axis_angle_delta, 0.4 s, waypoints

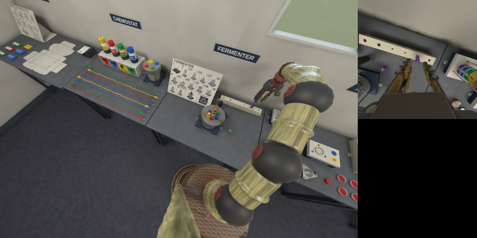R 778 -133 950, 0 0 -100, 31 -95 0, 34. Base. Camera 38 215 1722, 40 18 -90, 40 -92 0

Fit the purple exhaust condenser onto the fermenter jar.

position: -0.2 -0.1 -5.3; rotation: 0.86 -0.51 -0.07 0.2
base: 0.0 0.0 0.0
